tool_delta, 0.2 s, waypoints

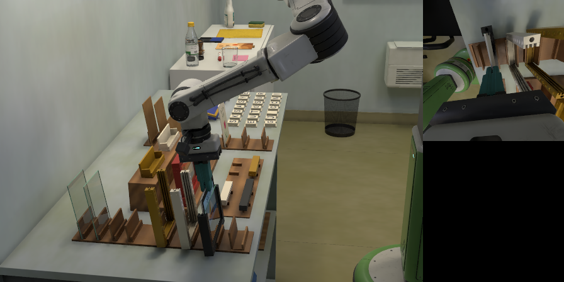R -29 624 1297, 14 99 -2, -98 14 17, 2. Base. Camera 778, -1 37 93, 100 3 0

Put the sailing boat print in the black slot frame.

R500501516500500500501 B500500500
